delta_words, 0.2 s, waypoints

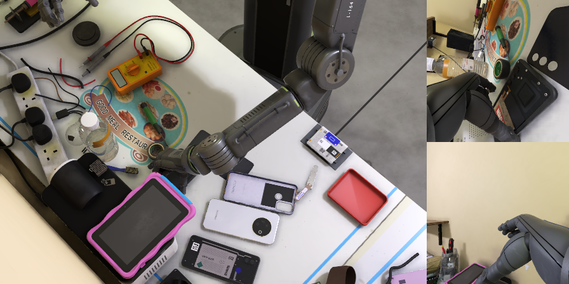R -286 963 680, 49 51 -71, -49 -50 -71, 81, tips 13 -10 103, 18 89 104, 3 90 105, -11 90 102, -24 88 86. L -151 1359 484, -32 87 -38, 78 1 -63, 61, tips 13 11 103, 13 -89 104, 5 -37 62, -8 -33 56, -18 -32 50. Base. Camera 1380, -3 92 39, 100 3 0

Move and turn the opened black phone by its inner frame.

R right 0 tipaway 0t500500500i500500500m500500500r500500500l500500500 L down 11 tipaway 0 open 1t500500500i500500500m500500500r500500500l500500500 B500500500
